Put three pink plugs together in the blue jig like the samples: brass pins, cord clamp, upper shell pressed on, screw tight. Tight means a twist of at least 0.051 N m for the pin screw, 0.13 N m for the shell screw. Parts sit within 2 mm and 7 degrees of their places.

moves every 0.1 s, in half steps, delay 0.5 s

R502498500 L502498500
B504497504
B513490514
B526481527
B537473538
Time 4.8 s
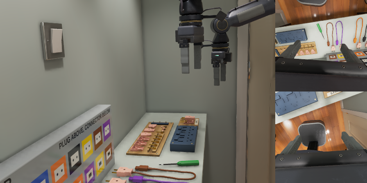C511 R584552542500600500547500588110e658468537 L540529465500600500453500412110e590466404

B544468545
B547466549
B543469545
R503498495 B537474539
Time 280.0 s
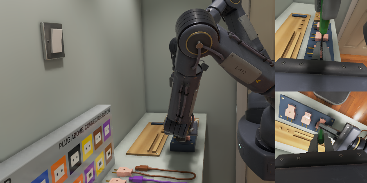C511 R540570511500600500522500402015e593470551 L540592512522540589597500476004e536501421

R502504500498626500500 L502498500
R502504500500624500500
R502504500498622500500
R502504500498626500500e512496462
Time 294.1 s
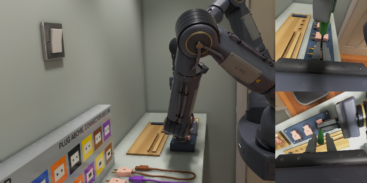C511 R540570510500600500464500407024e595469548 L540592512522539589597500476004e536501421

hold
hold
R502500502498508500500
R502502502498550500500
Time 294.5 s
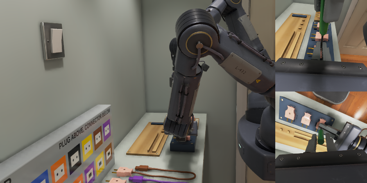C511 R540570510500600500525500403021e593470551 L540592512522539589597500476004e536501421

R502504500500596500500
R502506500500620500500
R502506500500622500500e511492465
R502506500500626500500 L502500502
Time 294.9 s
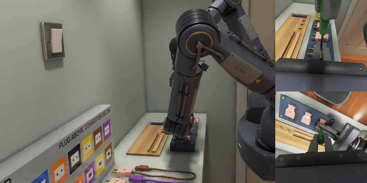C511 R540570510500600500524500403015e593470551 L540592512522539589597500476004e536501421

R502506500500628500500 L502498500
R502506500500626500500
R502506500500624502500
R502506500500624502500e514494460
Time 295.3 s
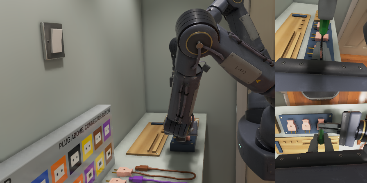C511 R540570511500600500460500409015e596469546 L540592512521540589597500476004e536501421

R502506500498624502500
R502506500498624502500
R502506500498628500500e512500454
R502506500498626500500
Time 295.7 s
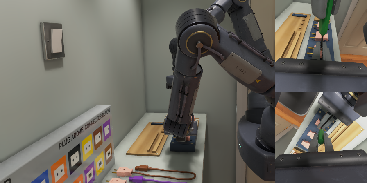C511 R540570511500600500403500476015e598468539 L540592512521540589597500476004e536501421

R502506500500626500500
R502506500500624502500
R502506500500626502500
R502506502500626502500e512510444
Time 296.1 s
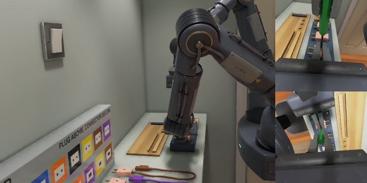C511 R540570511500600500420500560015e601467531 L540592512521540589597500476004e536501421

R502506502498626500500
R502506502500626500500
R502506500500624500500e510520434 L502498502
R502506500500626502500
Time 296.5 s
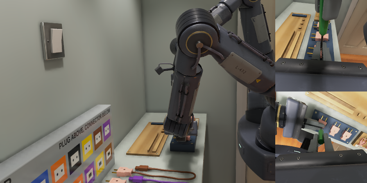C511 R540570510500600500497500600015e604467521 L540592512521540589597500476004e536501421

R502506500500626502500
R502506502500624500500
R502506502500626500500e506536435
R502506502500624502500
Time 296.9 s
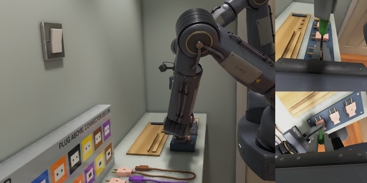C511 R540570510500600500577500564015e606470510 L540592512521540589597500476004e536501421

R502506500500626502500
R502506500500624500500
R502504500500616500500e498546443
R502504500500574502500
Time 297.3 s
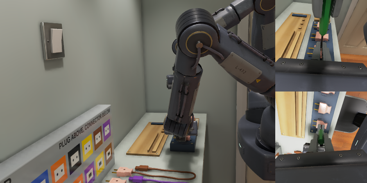C511 R540570511500600500598500480015e608476497 L540592512521540589597500476004e536501421

R502504500500530502500
hold
R502504502
R502504502500498500500
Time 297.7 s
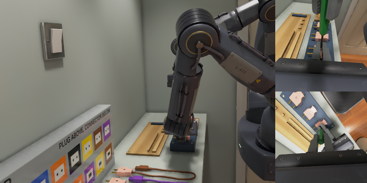C511 R540570511500600500545500411015e609484485 L540592512521540589597500476004e536501421

R502504502500490500500 L502500500
R502504502500484500510
R502504502498488500509
hold
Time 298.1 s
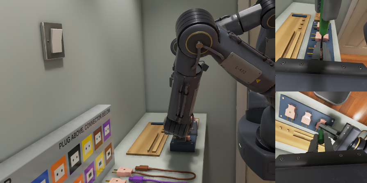C511 R540570510500600500524500403015e609486483 L540592512521540589597500476004e536501421

R502504502500498500500
R502500502500490502500
R502496502500450502500
R504494501500406500500
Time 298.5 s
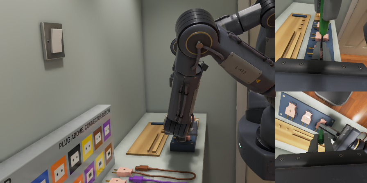C511 R540570510500600500532500405015e609485484 L540592512521540589597500477004e535501421

R502494502500384500500 L502502502
R502498500500378500500e496464554
R502498500500378500500
R502498502500378500500
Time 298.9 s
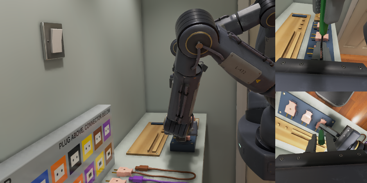C511 R540571510500600500539500408024e609483486 L540592512521540589597500476004e535501421

R502498502500376500500
R502500502500380500500e489478554
R502498502500380500500
R502498502500378500500
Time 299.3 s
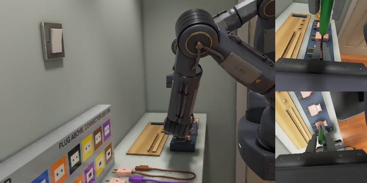C511 R540570510500600500594500467024e609475498 L540592512521539589597500476004e535501421

R502498502500376500500
R502500502500380500500e486490548
R502500500500378500500
R502500500500380500500
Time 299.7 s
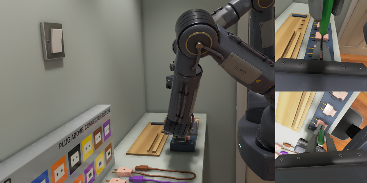C511 R540570510500600500585500553024e607470510 L540592512521539589597500476004e535501421

R502498502500378500500
R502498502500378500500
R502498502500378500500e487500536
R502498502500378500500
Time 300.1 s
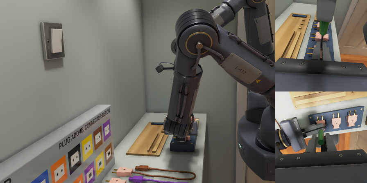C511 R540570510500600500511500599024e604467522 L540592512521540589597500476004e535501421

R502500500500378500500
R502500500500378500500
R502498502500378500500
R502498502500380500500e488504529
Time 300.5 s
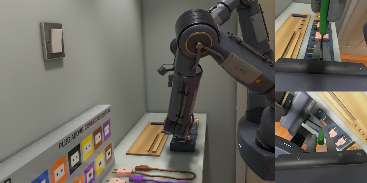C511 R540570510500600500429500571024e601467532 L540592512521540589597500476004e535501421

R502500502500378500500
R502500500500378500500
R502500502500376500500
R502498502498376500500
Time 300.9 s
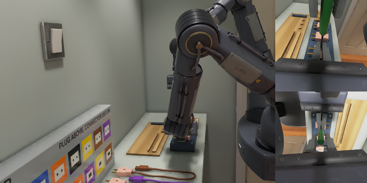C511 R540570510500600500401500489024e598467540 L540592512521540589597500476004e535501421

R502498502498378500500e489508525
R502498500500388500476
R502500500500428502500
hold
